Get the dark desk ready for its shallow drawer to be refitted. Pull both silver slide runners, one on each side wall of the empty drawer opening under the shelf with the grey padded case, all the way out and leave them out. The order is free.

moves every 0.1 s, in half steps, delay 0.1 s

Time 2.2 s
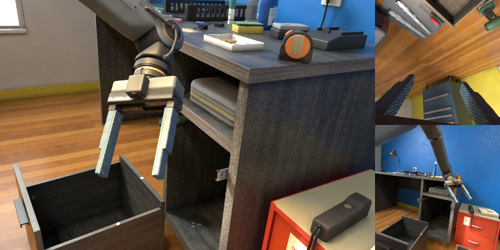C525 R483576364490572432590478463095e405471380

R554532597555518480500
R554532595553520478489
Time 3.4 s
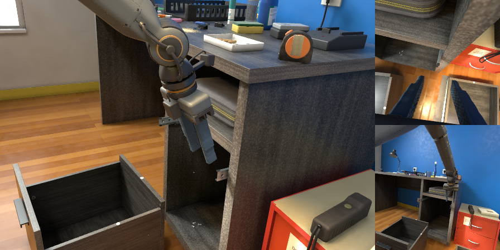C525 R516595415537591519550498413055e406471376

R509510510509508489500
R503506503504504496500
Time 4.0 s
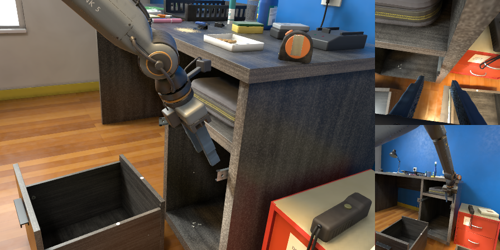C525 R518597417542588522547500412055e406471376

R514526503500500500493
R521542508
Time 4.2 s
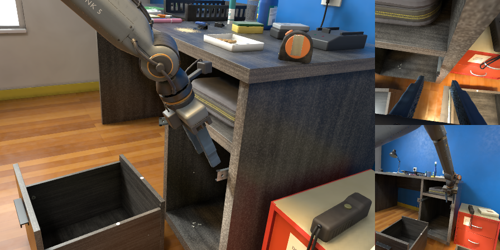C525 R519600417542588522547500411055e408473377

R524550511500500500481
R524554511
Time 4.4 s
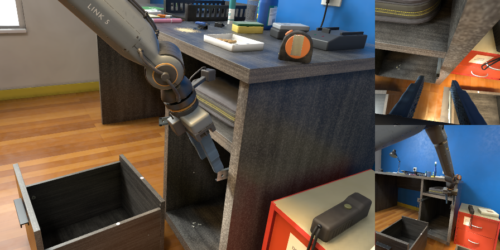C525 R522605418541588522547500411040e412477378

R524550511501500499493
R519542509
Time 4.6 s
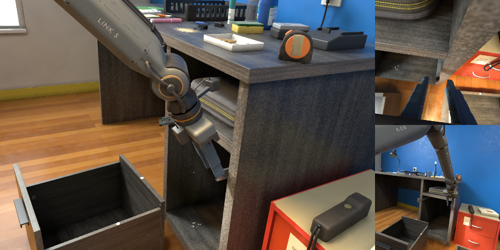C525 R524611420542588522547500412033e416481380

R517532506
R513520505
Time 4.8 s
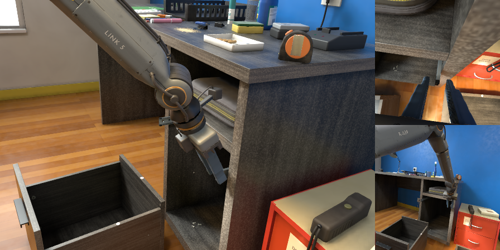C525 R526614420542588522547500411033e418484380

R506514503500500500466
hold
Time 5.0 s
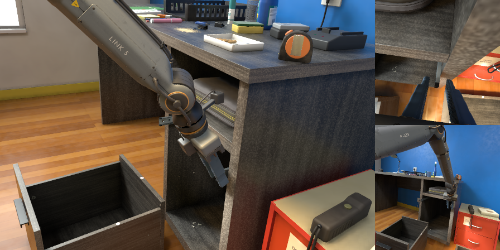C525 R527616421542588522547500411012e419485381

R500502500
hold
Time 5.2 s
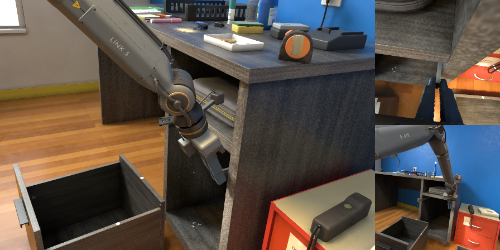C525 R527616421542588522546500411009e419486381

hold
hold
R485500492
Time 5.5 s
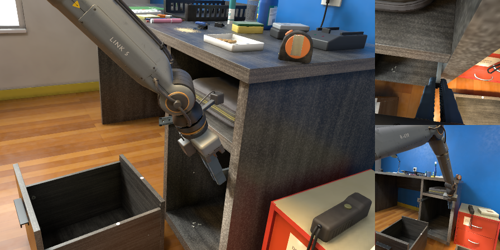C525 R527616421542588522546500411009e419485381

R470500484
R450500475
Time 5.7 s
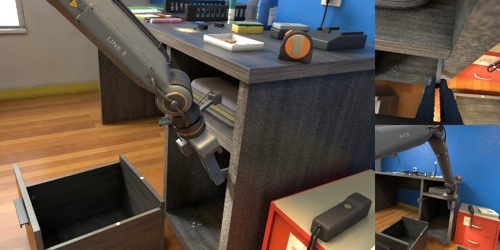C525 R524616419542588522546500411009e418483380

R436500469
R434500466
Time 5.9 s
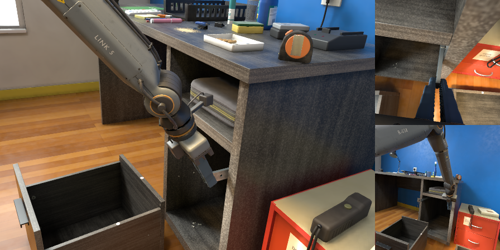C525 R517616416543588522546500411009e414479378

R440500470
R450500475
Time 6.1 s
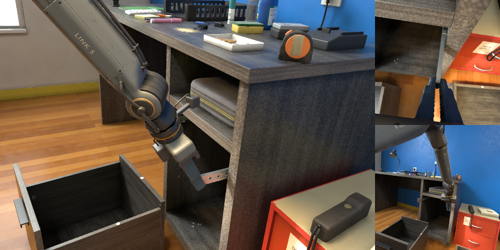C525 R511616412543588522546500411009e411476377

R460500480
R474500486
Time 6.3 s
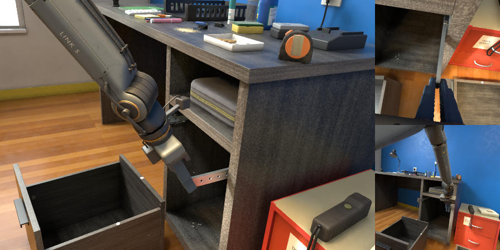C525 R506616410543588522546500411009e409473376

R483500491
hold
